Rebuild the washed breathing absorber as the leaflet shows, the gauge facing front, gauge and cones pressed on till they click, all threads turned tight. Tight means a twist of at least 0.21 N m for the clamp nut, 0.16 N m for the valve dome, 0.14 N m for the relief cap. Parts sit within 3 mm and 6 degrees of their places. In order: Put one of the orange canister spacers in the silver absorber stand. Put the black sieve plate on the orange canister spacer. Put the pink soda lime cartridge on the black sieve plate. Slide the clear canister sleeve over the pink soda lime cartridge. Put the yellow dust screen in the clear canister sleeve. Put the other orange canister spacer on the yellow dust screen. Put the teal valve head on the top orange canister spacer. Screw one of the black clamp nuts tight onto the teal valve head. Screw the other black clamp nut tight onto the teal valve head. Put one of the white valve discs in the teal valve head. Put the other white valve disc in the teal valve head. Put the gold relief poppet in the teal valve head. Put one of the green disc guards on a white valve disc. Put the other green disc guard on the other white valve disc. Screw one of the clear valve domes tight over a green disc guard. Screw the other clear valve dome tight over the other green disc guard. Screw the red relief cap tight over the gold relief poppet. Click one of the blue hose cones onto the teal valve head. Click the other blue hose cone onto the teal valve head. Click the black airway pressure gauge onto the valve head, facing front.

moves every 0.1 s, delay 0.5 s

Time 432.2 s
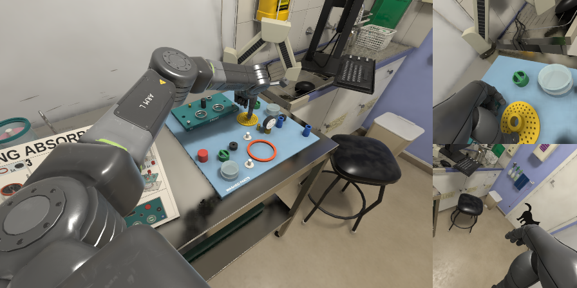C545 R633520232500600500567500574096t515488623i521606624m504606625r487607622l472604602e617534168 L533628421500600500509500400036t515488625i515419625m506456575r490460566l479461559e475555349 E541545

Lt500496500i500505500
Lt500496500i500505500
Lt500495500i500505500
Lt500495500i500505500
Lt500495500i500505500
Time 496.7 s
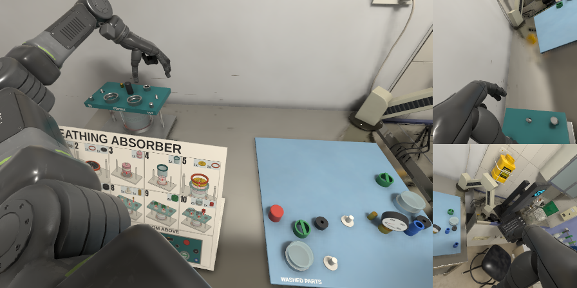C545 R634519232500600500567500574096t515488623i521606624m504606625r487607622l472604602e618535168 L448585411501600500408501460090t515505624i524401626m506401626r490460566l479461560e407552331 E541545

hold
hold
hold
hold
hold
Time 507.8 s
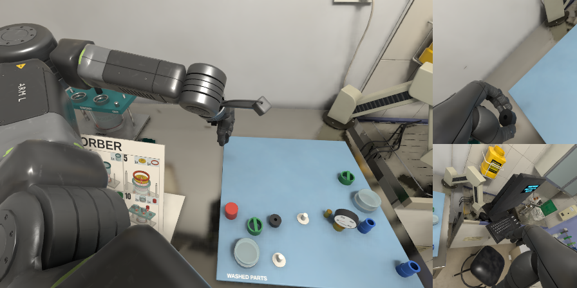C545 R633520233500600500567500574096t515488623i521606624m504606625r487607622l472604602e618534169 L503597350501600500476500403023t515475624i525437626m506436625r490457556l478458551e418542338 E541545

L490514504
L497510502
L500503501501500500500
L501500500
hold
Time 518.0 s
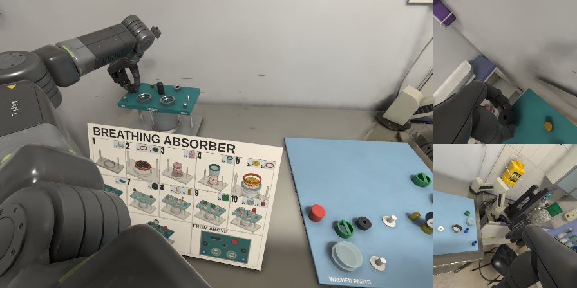C545 R633520233500600500567500574096t515488623i521606624m504606625r487607622l472604602e618534169 L425598418499600503590502456023t514474624i524437626m506435625r490457556l478458551e412550335 E541545

hold
L501500500
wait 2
L501501500500513500500
L501501500500527500500
L501500500500533501500
L501501500500534501500
L501501500500533501500
L502501500500534501500
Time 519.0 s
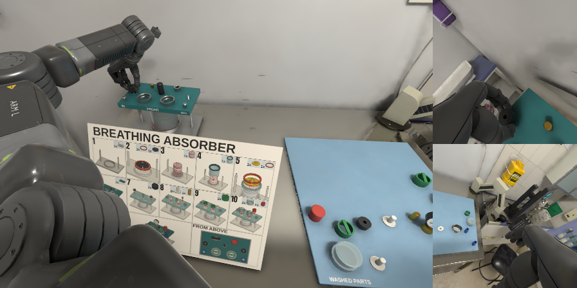C545 R633520233500600500567500574096t515488623i521606624m504606625r487607622l472604602e618534169 L425598418499600503590502457023t514474624i524436626m506435625r490457556l478458551e412550335 E541545

L502501500500533501500
L502501500500534501500
L501501500500533501500e493510490
L501500500500531501500
L501500501501520500500
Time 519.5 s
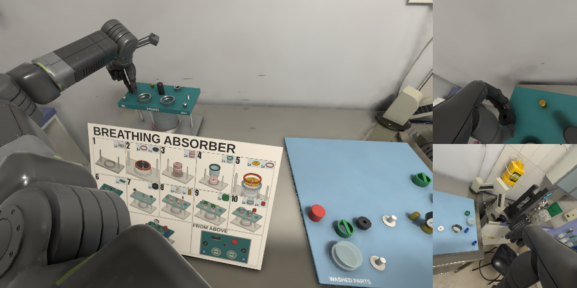C545 R633520233500600500567500574096t515488623i521606624m504606625r487607622l472604602e618534169 L425598418500600503554502416023t515474624i524436626m506435625r490457556l478458551e401557326 E541545

L501500501501508500500
hold
hold
L501499508498500500500t502485496i499509497m500505498
L499497514497500500500t501495499i500503499m500502499
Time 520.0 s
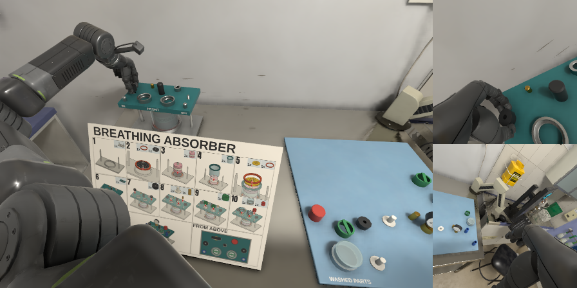C545 R633520233500600500567500574096t515488623i521606624m504606625r487607622l472604602e618534169 L425598418499600502497502400023t515474624i524436626m506435625r490457556l478458551e397562320 E541545

L495497516t500499500i500498501m500498501
L492499516t499496499i500495501m500495501
L492499517t497493499i500494501m500495501
L496499518t498489499i500496500m500496500
L504499518t501491499i500492500m500494500r500501501l500501501
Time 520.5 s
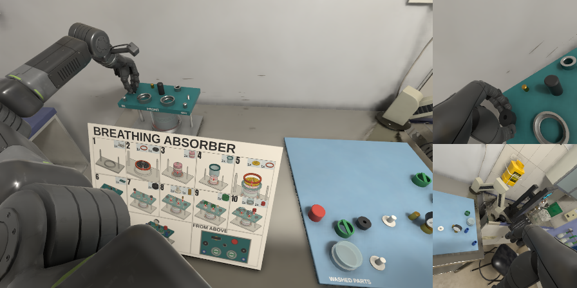C545 R633520233500600500567500574096t515488623i521606624m504606625r487607622l472604602e618534169 L425598419500600501490501401024t515476624i523438625m506437624r490457556l478458551e397562321 E541545

L511499515t504496499i500488500m500490500r500501502
L516498508t506499500i500490500r500502506l501502505
L519497500t508500500r500501504l501501503
L517498492500499500500t510503501r500503504l501501506
L513499487t511508501r500502503
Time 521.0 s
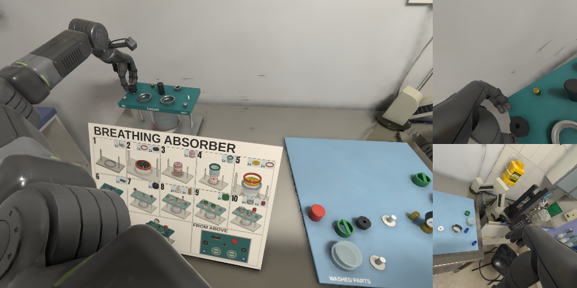C545 R633520233500600500567500574096t515488623i521606624m504606625r487607622l472604602e619534169 L422597425500600500490500401039t511488625i523434626m506433625r490457556l478458551e402557326 E541545

L504500483t508513502r500501503l500501504
L496501483t503513501r500500502
L490500487t499510501r500500502
L487500492t496506500r500499502
L486500499t494503500
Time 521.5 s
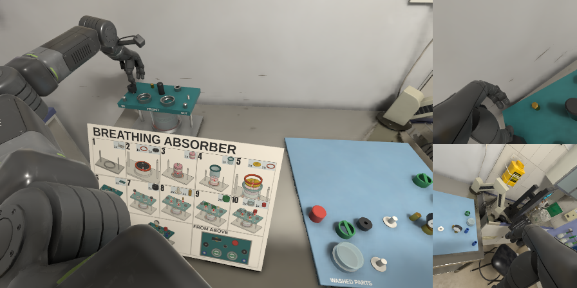C545 R633520232500600500567500574096t515488623i521606624m504606625r487607622l472604602e619535168 L428597428500600500490500401037t513475623i523422626m506423625r490459561l479460555e405555328 E541545

L489499506t494499500
L494498511t494497500
L498498514t495494500
L504499515t496490500
L510499514t499488500
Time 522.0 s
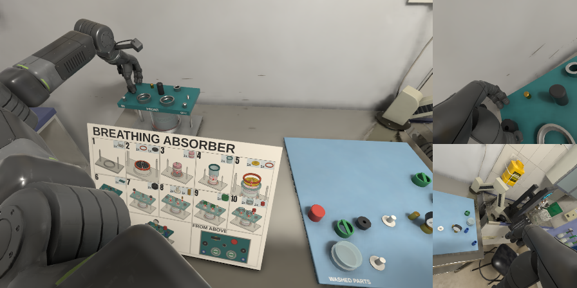C545 R633520233500600500567500574096t515488623i521606624m504606625r487607622l472604602e618534169 L426597422500600500491500400053t522490625i523422626m506423625r490461565l478461559e400559324 E541545

L515499509t503487500
L519498502t507487500
L519498495t512490501
L516498489t515497501
L508500484t515506502
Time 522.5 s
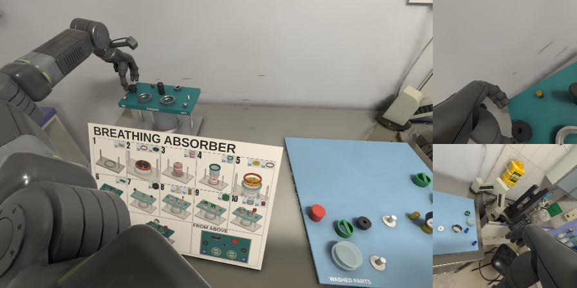C545 R633520233500600500567500574096t515488623i521606624m504606625r487607622l472604602e619534169 L422598427500600500491500400057t510495624i523422626m506423625r490460566l478461559e403556327 E541545

L500501482t510512502
L492501485t504514502
L486501491t499514501
L484501498t495512501
L486501505t493509500
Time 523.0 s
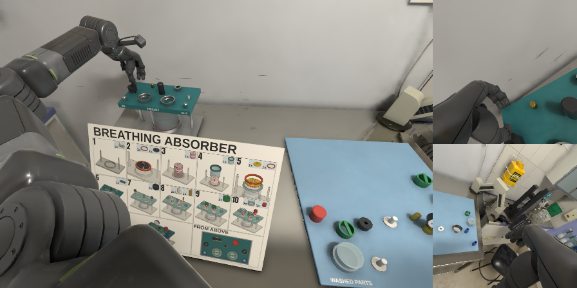C545 R633520232500600500567500574096t515488623i521606624m504606625r487607622l472604602e619535168 L429597427500600500490500401033t512471623i523422626m506423625r490460566l478461559e404555327 E541545

L490501511t492504500
L496500515t491497500
L503499516t490491500
L510499514t491486500
L515500510t497483500
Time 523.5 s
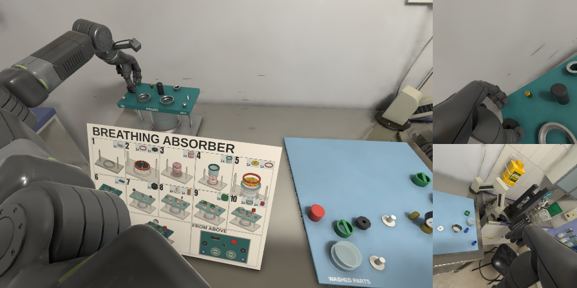C545 R633520233500600500567500574096t515488623i521606624m504606625r487607622l472604602e618534169 L425597422500600500491500400051t527488624i523422626m506423625r490460566l478461559e399559324 E541545

L518499504t503483500
L518498496t510484501
L517498489t515490501
L511499485t517499502
L503501482t516509503
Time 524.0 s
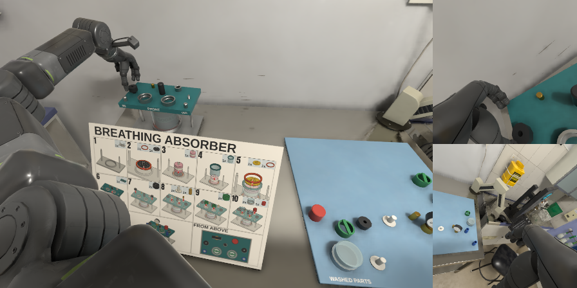C545 R633520233500600500567500574096t515488623i521606624m504606625r487607622l472604602e619534169 L423598428500600499491499400060t508497623i523422626m506423625r490460566l478461559e404555329 E541545

L493502484t511515503
Re500498501 L487502488t505518502e492512490
L488503486t498518502
L493503483t495515501
L497502488t492507500
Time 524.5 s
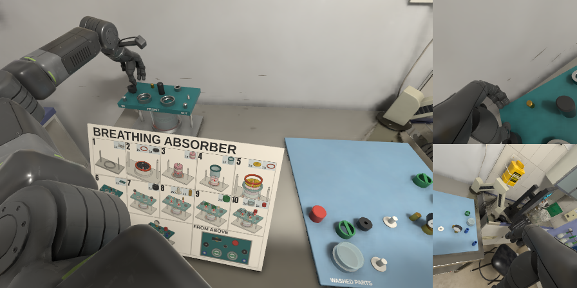C545 R633520232500600500567500574096t515488623i521606624m504606625r487607622l472604602e619535168 L429597425500600500490500401030t512468621i523422626m506423625r490460566l478461559e403556326 E541545

Lt493497500
Lt494493500
hold
hold
hold
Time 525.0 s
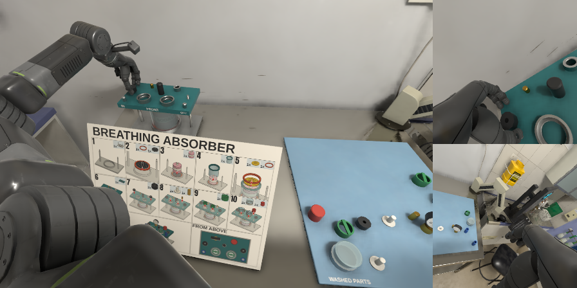C545 R633520233500600500567500574096t515488623i521606624m504606625r487607622l472604602e618534169 L425598418500600500491500400051t523488625i523422626m506423625r490460566l478461559e397562321 E541545

L501498507
L501497515
L496498515500495500500
L490499511500488500500
L489499511501485500500t499492499
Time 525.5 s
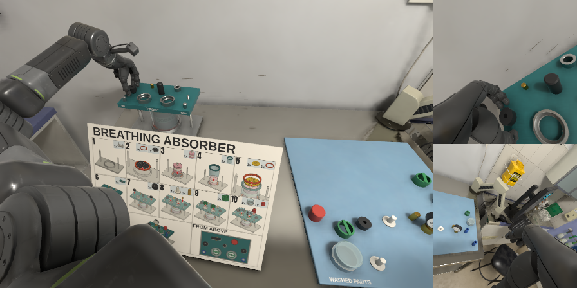C545 R633520233500600500567500574096t515488623i521606624m504606625r487607622l472604602e618534169 L425598417500600500491500400047t515484625i523422626m506423625r490460566l478461559e397563320 E541545

L492499513501485500500t499489499
L497499515501485500500t501487499
L502499514500485500500t503487499
L508498510500485500500t506488500
L512498505500485500500t508492500
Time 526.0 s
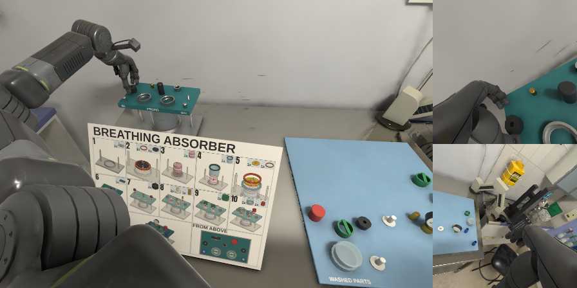C545 R633520233500600500567500574096t515488623i521606624m504606625r487607622l472604602e618534169 L423598422500600499499499400055t516492625i523422626m506423625r490460566l478461559e400559324 E541545

L513499498501485501500t508498501
L511499492501485501500t507504501
L505499487500485500500t503505501
L501500484500485500500t500509501
L496500484500485500500t498509501
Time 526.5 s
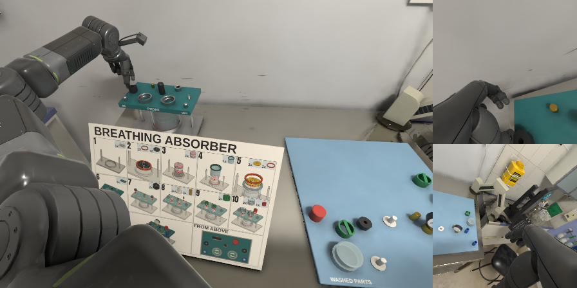C545 R633520233500600500567500574096t515488623i521606624m504606625r487607622l472604602e619534168 L421598428501600500525499403040t510478623i523422626m506423625r490460566l478461559e405555329 E541545

L492500484499485500500t495510501
L487500487499485500500t492509501
L483500490499485500500t489506500
L477500492500486501500t488500500
L474500495500486501500t489494499
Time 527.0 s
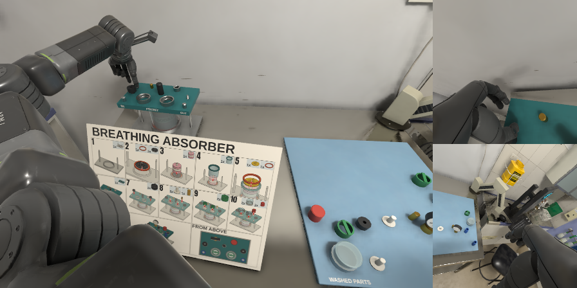C545 R633520233500600500567500574096t515488623i521606624m504606625r487607622l472604602e618534168 L424598424500600501551500414038t522476624i523422626m506423625r490460566l478461559e405554329 E541545

L478500506500485500500t493490499
L487499516500486500500t500494500
L499498519500486500500t504497500
L509498516500486501500
L517498510500486501500
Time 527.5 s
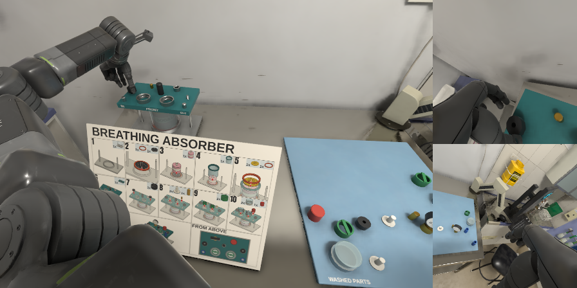C545 R633520233500600500567500574096t515488623i521606624m504606625r487607622l472604602e618534169 L418598419500600500572500431056t516494625i523422626m506423625r490460566l478461559e404555329 E541545

L521498503500485500500
L522499494500485500500t501500500
L520499486500486500500
L514498479500486500500
L509498476500487500500
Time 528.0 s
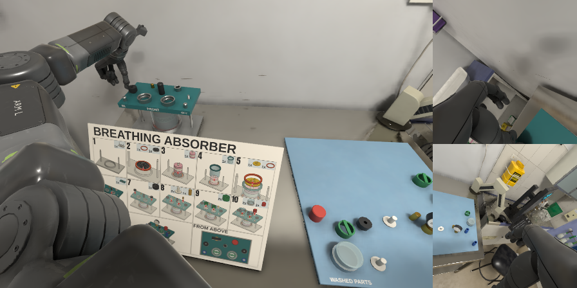C545 R633520233500600500567500574096t515488623i521606624m504606625r487607622l472604602e618534168 L413598425500600500588500453046t513484624i523422626m506423625r490460566l478461559e415550336 E541545

L506500483500491500500e495497496
L505501493
L505500499
hold
hold
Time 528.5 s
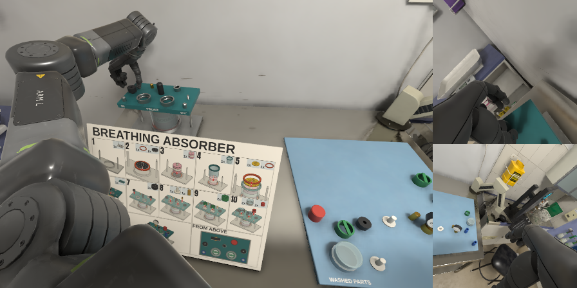C545 R633520233500600500567500574096t515488623i521606624m504606625r487607622l472604602e618534168 L423598421500600500598500478046t515484624i523422626m506423625r490460566l478461559e421548340 E541545

L500499499
Lt500498500i500503499m500502500
L499498498t500495500i500506499m500504500
Li500505500m500504500
Lt500496500i500504500m500504500
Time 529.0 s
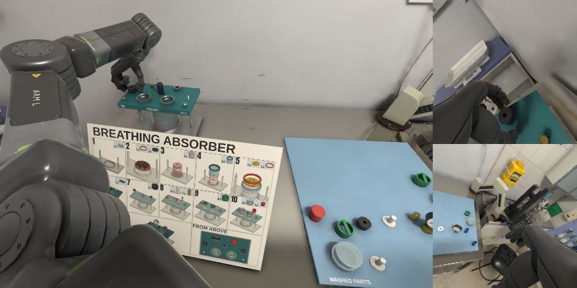C545 R633520233500600500567500574096t515488623i521606624m504606625r487607622l472604602e618534168 L425599417500600500599500486046t515484624i523422626m506423625r490460566l478461559e421547340 E541545

L500498499500501500500t500496500i500504500m500504500
Li500504500m500504500
L500499499500501500500t500496500i500504500m500504500
L501499499t500496500i500504500m500504500
L501499499500503500500t500496500i500504500m500504500
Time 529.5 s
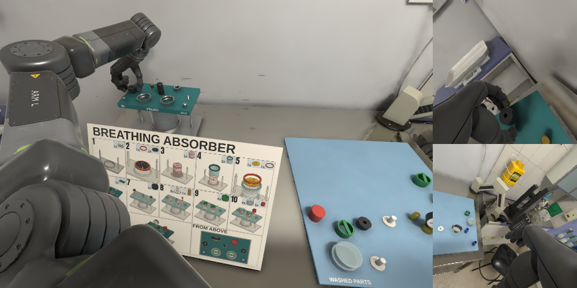C545 R633520233500600500567500574096t515488623i521606624m504606625r487607622l472604602e618534168 L425599417500600500599500486037t515479624i523428625m506426625r490460566l478461559e420547340 E541545

L501499499500515500500t500501500i500499500m500504500
L500499499500528500500t500499500i500501500m501500500
L500499499500535500500t501485496i499508498m500506498r500500499l501500499
L500498499500536500500t502473491i498514496m499511495r500500497l501500497
L501498499500535500500t502477493i499512497m499510496
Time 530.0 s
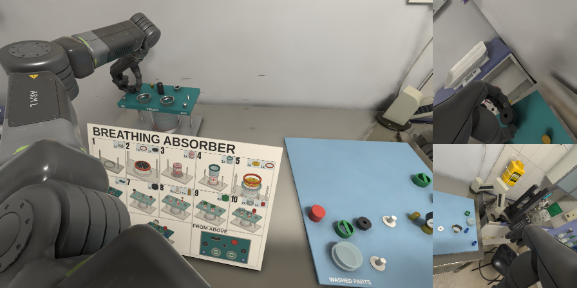C545 R633520233500600500567500574096t515488623i521606624m504606625r487607622l472604602e618534168 L425599417500600500599500484027t515475624i524433625m506433625r490460566l478461559e420547339 E541545

L501498499501535500500t502475491i498514495m500511495r500500497
L501498499501535499500m500510496r500500497l501499497
L501498499500535499500t502474491i498516496m500512496
L501498499500536500500r500500497
L501498499500536500500i498516495r500500497l500500498e492514488
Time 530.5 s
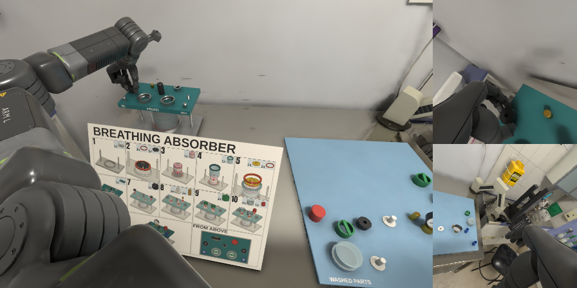C545 R633520233500600500567500574096t515488623i521606624m504606625r487607622l472604602e618534169 L425599417500600499576500435022t515472624i523433625m506435624r490460564l479461558e408553332 E541545

L501499499500536500500t503473489i498517494m499513494l500500498
L501499499500535500500t503469487i497519493m499515493r500499498l500500498
L501499498500535500500t504470488i498517494r499499498l500499498
L501498499500535500500t504469488i497519494
L501499499500536500500t504466486i497521493m500516493r499499499
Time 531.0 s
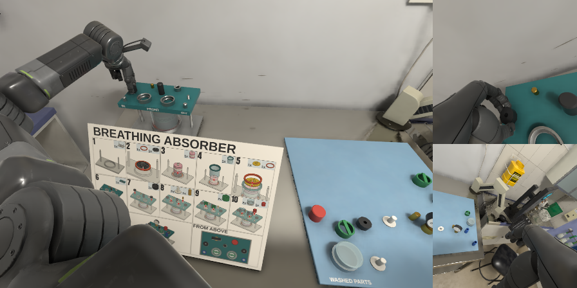C545 R633520233500600500567500574096t515488623i521606624m504606625r487607622l472604602e619534168 L425599417500600500521500402022t515471624i524433626m506435625r491460560l479460554e398560322 E541545

L501499498499536500500t505464484i497521492m500517492l500499499
L501499498499536501500r500498499
L501499498500533501500t505465484i498522492
L501498498500521500500
hold
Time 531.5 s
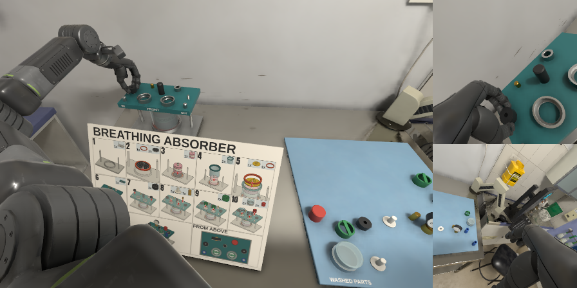C545 R633520233500600500567500574096t515488623i521606624m504606625r487607622l472604602e619534168 L425599417501600500457500410021t515471624i524433626m505436625r490459557l479459551e397562320 E541545

hold
hold
Lt503481494i498511497m500509497
Lt501500500i500501500m500501500
Lt500501500i500499500m500499500
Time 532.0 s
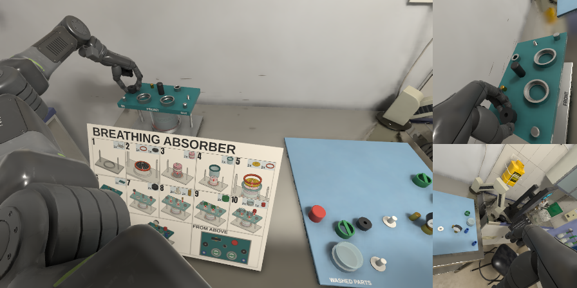C545 R633520232500600500567500574096t515488623i521606624m504606625r487607622l472604602e618534168 L424599417501600500418501442021t514471624i525434625m506435625r490457556l478458550e405555328 E541545

L501499497500496501500t500501500i500498500m500499500
L501500497499481501500t500501500i500498500m500498500
L501500498499464501500t501502500i500498500m500498500
L500499498500456500500t501509500i499493500m500492500r500500503l501502502e482523478
L500497499501455500500t502508500m500491499r500501504l500502505
L502498500501455500500i499496500m500492499r500502507l500501504
L502499500500453500500t501501500m500498500l500501506
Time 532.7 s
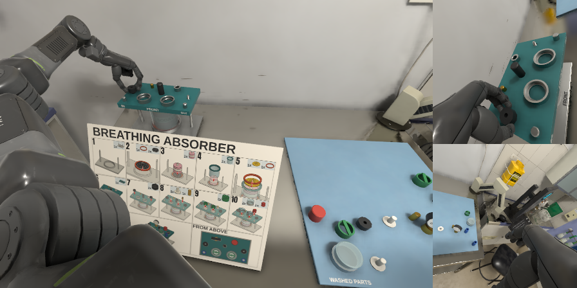C545 R633520232500600500567500574096t515488623i521606624m504606625r487607622l472604602e618534168 L424599417500600500419500441026t513473624i525432626m506433625r490457556l478458550e404555328 E541545

L502499501500453500500m500502500r500499503
L502498501500453501500r500500502l501501504
L502499500500453501500r500500502
L502499500500453500500r500501502
L501499501500453500500
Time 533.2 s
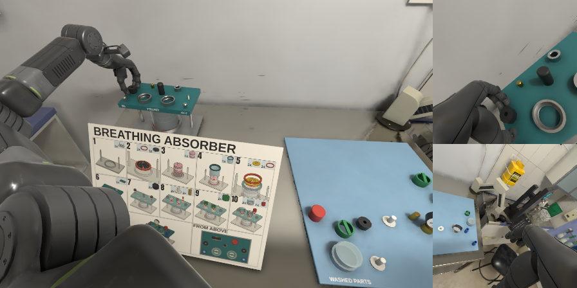C545 R633520233500600500567500574096t515488623i521606624m504606625r487607622l472604602e619534169 L425599417500600500482500402042t515481624i524425626m506423625r490459560l478460554e397563320 E541545

L501499501500453500500e535477530
L501499500499453500500
L501497500500453501500r500500501
L501499499500455501500
L501499500500457500500
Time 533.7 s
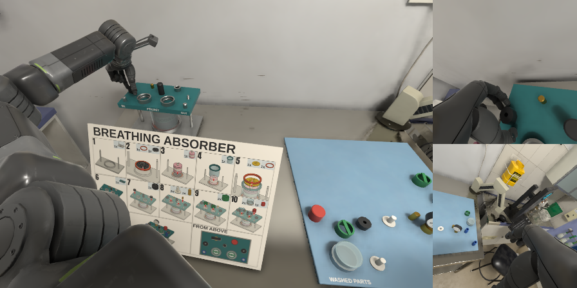C545 R633520233500600500567500574096t515488623i521606624m504606625r487607622l472604602e618534169 L425599417501600500563500422041t515481624i524425626m506425625r490459565l479461559e403556327 E541545

L501499500500469500500
L501499499500486500500
L499498499500497500500
hold
hold
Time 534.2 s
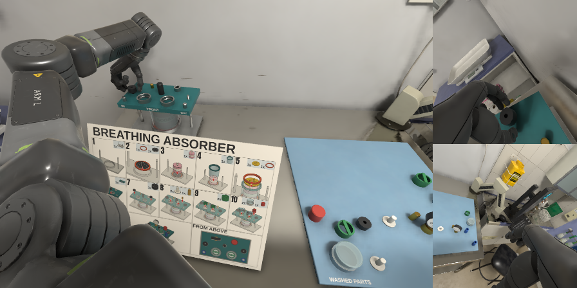C545 R633520233500600500567500574096t515488623i521606624m504606625r487607622l472604602e618534168 L425599417500600500600500498041t515481624i524425626m506425625r490459566l479461559e424547341 E541545

hold
hold
Lt500497500i500505499m500503500
Lt500495500i500506499m500504500
Li500506500m500504500
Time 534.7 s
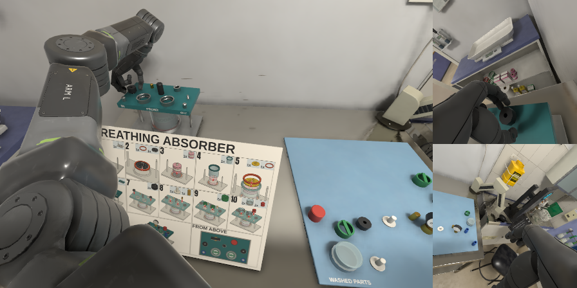C545 R633520233500600500567500574096t515488623i521606624m504606625r487607622l472604602e618534168 L425599417500600500597500526041t515481624i524425626m506425625r490459566l479461559e434547346 E541545

Lt500496500i500504500m500504500
Lt500496500i500504500m500504500
Lt500496500i500505500m500504500
Lt500496500m500504500
Lt500501500i499499500m500504500
L501499499t500491498i499504499m500503499r500500499
